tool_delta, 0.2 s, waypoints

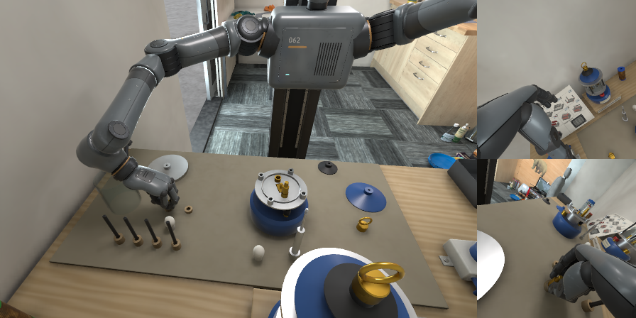R -212 519 411, 3 100 -1, 99 -3 -15, 6, tips 16 36 124, 25 59 125, 6 57 125, -13 41 59. L 323 61 316, 0 100 1, 8 -1 100, 96, tips 17 13 122, 29 -106 123, 6 -107 125, -18 -107 121. Base. Camera 562, -1 66 75, 100 2 0

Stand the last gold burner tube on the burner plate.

R500501485500500499494t502514495i499491497m500493497r500501498 L500500500
